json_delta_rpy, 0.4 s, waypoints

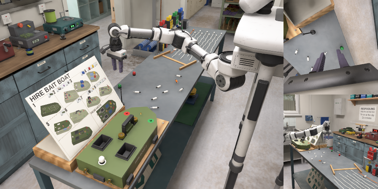R 839 14 177, -1 0 -100, 98 -22 -1, 38. Base. Camera 164 1028 790, 39 -74 -55, -89 -45 -2

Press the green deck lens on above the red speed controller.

{"arm": {"position": {"x": 45.5, "y": -68.2, "z": -99.9}, "rotation": {"roll": -0.4, "pitch": 0.0, "yaw": 0.5}}, "base": {"forward": 0.0, "left": -0.1, "turn_left": 0.0}}
